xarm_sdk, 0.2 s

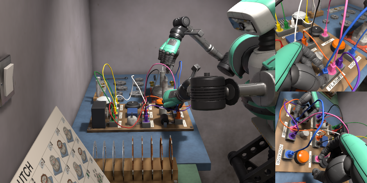R 391 -340 166, 15 -6 -99, 40 91 0, 11, tips 15 29 124, 15 66 125, 6 43 74, -10 40 66, -21 39 60. L 374 -159 58, -25 -63 -74, -91 41 -4, 1, tips 16 -36 124, 16 -58 125, 7 -45 65, -10 -42 58, -22 -41 52. Base. Camera 514 1379 591, 1 -96 -29, -100 -1 -2
right.set_servo_cartesian([391.3, -340.2, 166.3, 179.8, 9.5, 156.1])
right.set_gripper_position(96)
right.move_thumb(15.3, 28.6, 124.0)
right.move_index(15.3, 65.5, 125.2)
right.move_middle(6.3, 43.4, 73.8)
right.move_ring(-9.9, 39.9, 65.6)
right.move_little(-21.5, 38.9, 59.6)
left.set_servo_cartesian([374.3, -158.8, 57.5, -177.0, -42.3, -116.3])
left.set_gripper_position(6)
left.move_thumb(15.7, -35.7, 124.1)
left.move_index(16.0, -58.0, 124.7)
left.move_middle(6.6, -44.7, 64.8)
left.move_ring(-9.7, -42.2, 57.9)
left.move_little(-21.8, -41.1, 52.5)
base.move(0.0, 0.0, 0.0)

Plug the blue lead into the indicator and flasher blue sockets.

right.set_servo_cartesian([391.6, -340.3, 166.2, 179.8, 9.5, 156.1])
right.move_thumb(15.1, 28.4, 124.0)
right.move_index(15.2, 65.1, 125.1)
right.move_middle(6.2, 43.3, 73.7)
right.move_ring(-9.9, 40.0, 65.1)
right.move_little(-20.8, 39.0, 59.1)
left.set_servo_cartesian([374.0, -159.0, 54.9, -177.2, -42.2, -116.1])
left.set_gripper_position(0)
left.move_thumb(15.7, -46.7, 121.1)
left.move_index(17.0, -48.1, 121.7)
left.move_middle(6.6, -44.7, 62.8)
left.move_ring(-10.8, -43.2, 56.1)
left.move_little(-21.0, -41.1, 51.7)
